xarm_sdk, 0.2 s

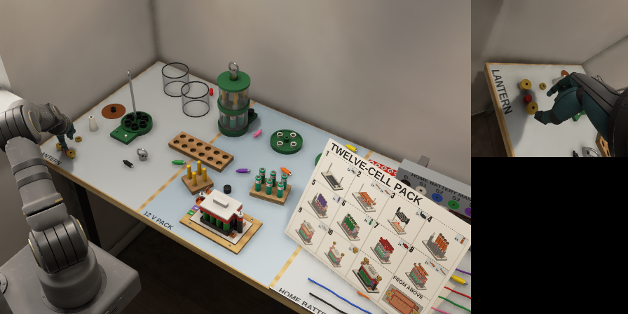R 427 424 885, 0 0 -100, 87 50 0, 24, tips 13 14 104, 13 65 106, 5 37 63. Base. Camera -318 -709 2029, 60 41 -69, 56 -83 0
arm.set_servo_cartesian([427.5, 424.0, 884.8, 180.0, 0.0, 119.7])
arm.set_gripper_position(254)
arm.move_thumb(13.1, 14.2, 104.4)
arm.move_index(12.8, 65.1, 105.5)
arm.move_middle(5.2, 36.6, 62.5)
base.move(0.0, 0.0, 0.0)

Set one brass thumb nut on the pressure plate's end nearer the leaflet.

arm.set_servo_cartesian([426.7, 424.2, 871.7, 179.8, -0.1, 119.7])
arm.set_gripper_position(250)
arm.move_thumb(13.0, 14.6, 104.3)
arm.move_middle(5.2, 37.0, 62.1)
base.move(0.0, -0.1, 0.0)
